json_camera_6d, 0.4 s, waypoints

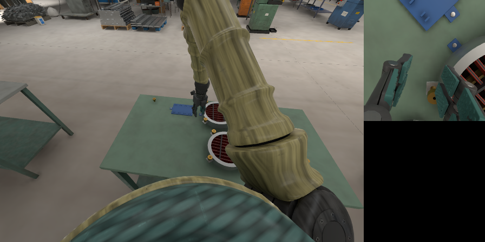R 118 -64 949, 0 66 75, 93 -28 24, 48. Base. Camera 777, 0 -65 -76
{"arm": {"position": [0.118, -0.064, 0.949], "rotation": [-0.375, -0.698, 0.610, 0.927, -0.285, 0.244], "gripper": 0.048}, "base": [0.000, 0.000, 0.000]}

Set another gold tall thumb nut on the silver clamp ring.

{"arm": {"position": [0.036, -0.104, 0.984], "rotation": [-0.739, -0.507, 0.444, 0.674, -0.563, 0.478], "gripper": 0.048}, "base": [0.000, 0.000, 0.000]}
